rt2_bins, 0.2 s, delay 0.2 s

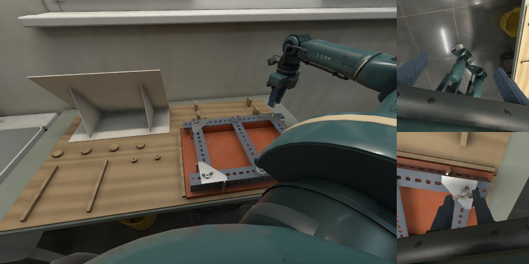R 322 -637 142, 0 -1 -100, -14 -99 1, 32. L 278 366 289, 1 0 -100, 62 -78 1, 110. Base. Head -39 43. Camera 94 -52 481, 57 -46 -68, -63 -78 0

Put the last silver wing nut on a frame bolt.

0 126 127 126 128 128 131 255 128 128 128 128 128 128 0 128 128 128 128 128
